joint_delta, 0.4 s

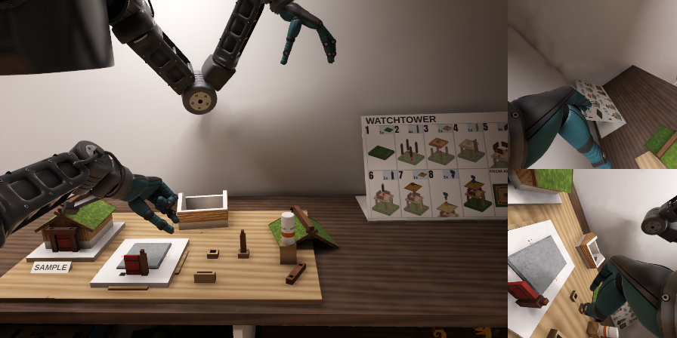R joints 3 40 -87 127 -35 -48 2, 179 30 119, 61 4 -79, 1 100 5, 16, tips 15 25 124, 15 68 126, 7 44 74, -10 41 66. L joints 24 31 3 128 33 -111 18, 487 315 432, 0 0 -100, -100 0 0, 96, tips 15 12 123, 21 -106 124, 4 -106 125, -13 -107 122. Torso joints 726. Base. Camera 405 -710 456, -6 96 -29, 100 5 -4

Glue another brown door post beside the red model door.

R616406530420669478430501t500500500i500500500m500500500r500500500 L498500500500500502500500 T501 B500500500
